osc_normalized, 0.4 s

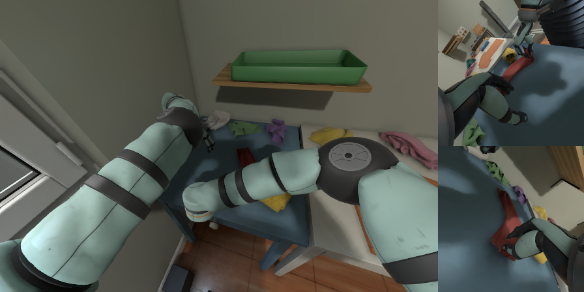R 469 99 767, 12 -6 -99, 88 -45 14, 0, tips 14 37 102, 18 48 105, 4 46 104. L 609 250 842, 0 0 -100, 15 99 0, 52, tips 13 -7 105, 18 -72 106, 3 -72 105. Base. Head 17 29. Camera 218 29 1258, 68 26 -68, 29 -96 -8

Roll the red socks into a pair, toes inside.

[-0.053, 0.026, 0.086, 0.164, 0.334, 0.001, 1.00, 0.001, 0.011, -0.004, -0.001, -0.007, 0.001, 0.000, 0.000, 0.000, 0.000, 0.000, 0.000, 0.000, 0.000, 0.000, -0.31, 0.000, 0.000, 0.000, 0.000, 0.000, 0.000, 0.000, 0.000, 0.000, 0.000, 0.000, 0.000, 0.000, 0.000]
